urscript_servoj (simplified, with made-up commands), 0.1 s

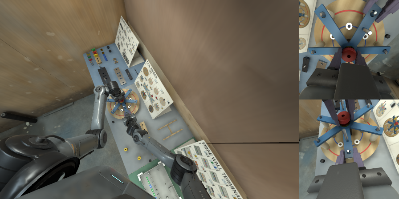R joints 28 -11 -100 56 11 -28 47, 325 296 109, 43 63 -64, 83 -56 0, 26. L joints 5 3 35 84 -71 -91 -70, 393 398 132, 0 0 -100, -96 27 0, 42. Torso joints 680. Base. Head 29 68. Camera 210 28 968, 33 18 -93, 48 -88 0
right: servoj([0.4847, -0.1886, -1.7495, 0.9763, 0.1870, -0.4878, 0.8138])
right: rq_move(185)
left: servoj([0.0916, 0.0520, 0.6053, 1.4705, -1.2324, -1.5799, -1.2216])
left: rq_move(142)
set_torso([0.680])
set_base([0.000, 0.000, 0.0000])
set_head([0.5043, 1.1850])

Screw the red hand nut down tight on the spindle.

right: servoj([0.4857, -0.1855, -1.7489, 0.9795, 0.1862, -0.4876, 0.8136])
right: rq_move(130)
left: servoj([0.0888, 0.0549, 0.6012, 1.4691, -1.2372, -1.5755, -1.2278])
left: rq_move(109)
set_base([0.000, 0.000, -0.0001])
set_head([0.5019, 1.1849])
